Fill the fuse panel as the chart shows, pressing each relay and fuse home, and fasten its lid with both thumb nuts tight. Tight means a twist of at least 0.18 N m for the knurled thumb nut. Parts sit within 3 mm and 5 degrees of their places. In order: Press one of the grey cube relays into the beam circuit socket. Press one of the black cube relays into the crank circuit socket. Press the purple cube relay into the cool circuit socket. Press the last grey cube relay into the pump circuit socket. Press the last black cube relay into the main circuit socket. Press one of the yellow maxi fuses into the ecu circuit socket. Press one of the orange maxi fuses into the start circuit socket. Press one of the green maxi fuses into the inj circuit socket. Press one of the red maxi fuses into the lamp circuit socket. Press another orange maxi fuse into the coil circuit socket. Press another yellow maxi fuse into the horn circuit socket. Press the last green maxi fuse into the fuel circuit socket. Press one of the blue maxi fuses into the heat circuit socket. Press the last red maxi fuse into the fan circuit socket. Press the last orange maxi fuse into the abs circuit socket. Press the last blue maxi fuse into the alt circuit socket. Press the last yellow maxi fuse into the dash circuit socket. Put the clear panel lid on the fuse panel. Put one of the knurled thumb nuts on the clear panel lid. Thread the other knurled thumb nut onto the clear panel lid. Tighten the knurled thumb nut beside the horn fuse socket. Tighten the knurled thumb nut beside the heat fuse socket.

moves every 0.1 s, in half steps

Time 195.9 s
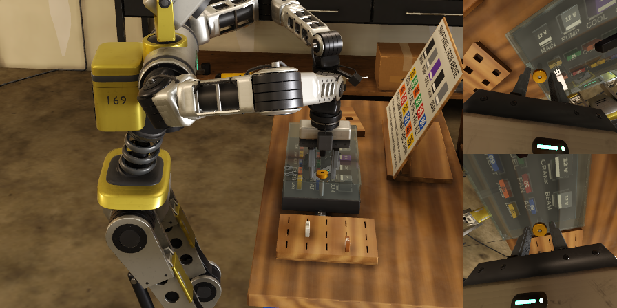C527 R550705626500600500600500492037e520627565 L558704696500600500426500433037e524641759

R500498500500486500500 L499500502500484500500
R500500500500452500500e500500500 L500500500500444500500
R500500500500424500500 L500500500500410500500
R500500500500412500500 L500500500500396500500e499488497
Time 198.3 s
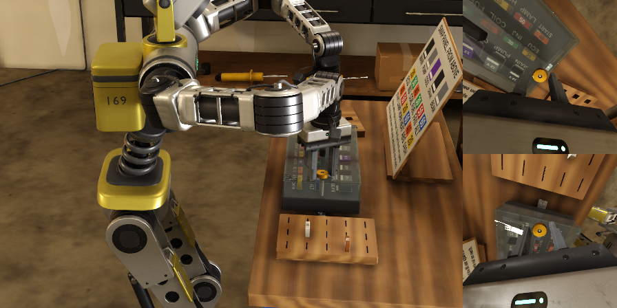C527 R550705626500600500409500458037e521635562 L558704697500600500459500591037e523632757

R500500500500424500500 L498500499500410500500
R500500500500458500500 L500500500500450500500
hold
hold
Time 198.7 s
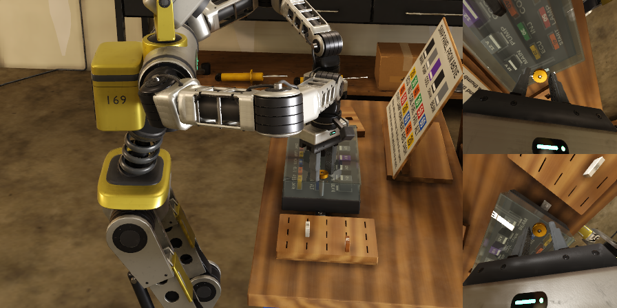C527 R550705626500600500424500435037e521636562 L558704697500600500433500574037e523630756

R500500500500500500463 L500500500500500500463
hold
hold
hold
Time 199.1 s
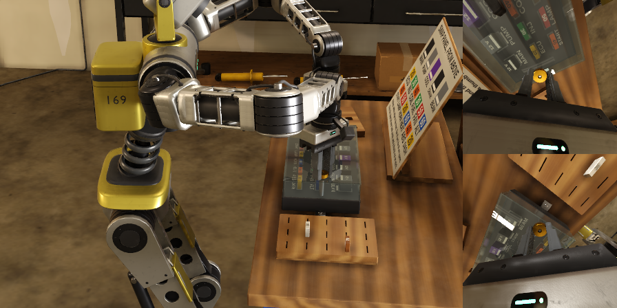C527 R550705626500600500424500435025e521636562 L558704697500600500432500574025e523630756

R500500500500514500500 L500500500500516500500
R500500500500548500500 L500500500500556500500
R500500500500576500500 L500500500500592500500
R498500499500586500500e497488501 L500500500500606500500
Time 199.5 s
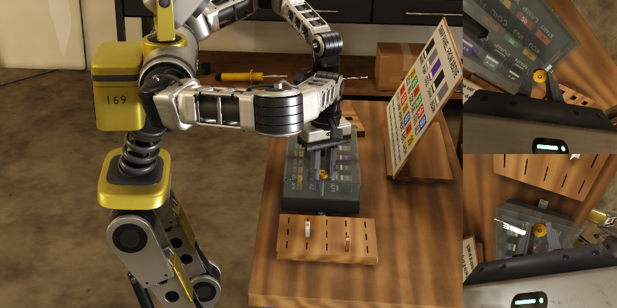C527 R550705626500600500405500469025e521636562 L558704697500600500473500596025e523631757

R498500499500588500500 L500500500500606500500
R498500499500588500500 L500500500500606500500e499508504
R498500499500588500500 L500500500500606500500
R498500499500588500500 L500500500500606500500
